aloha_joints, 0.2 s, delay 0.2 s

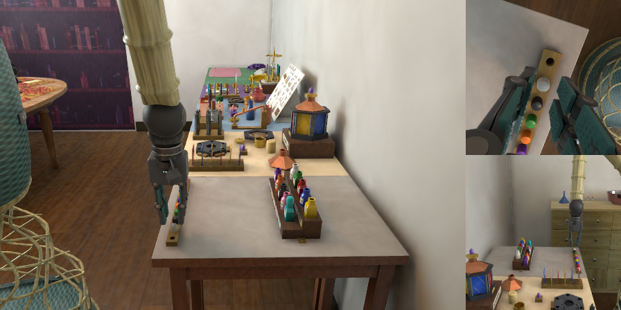R joints 142 16 7 135 -69 -18 -8, 513 -228 63, 0 -1 -100, -95 30 0, 28. Torso joints 460. Camera 431 -911 494, 29 87 -39, 95 -32 0
[2.473, 0.271, 0.129, 2.361, -1.208, -0.320, -0.146, 0.25, 0.460]

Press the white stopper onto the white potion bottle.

[2.457, 0.254, 0.123, 2.356, -1.217, -0.299, -0.134, 0.25, 0.460]
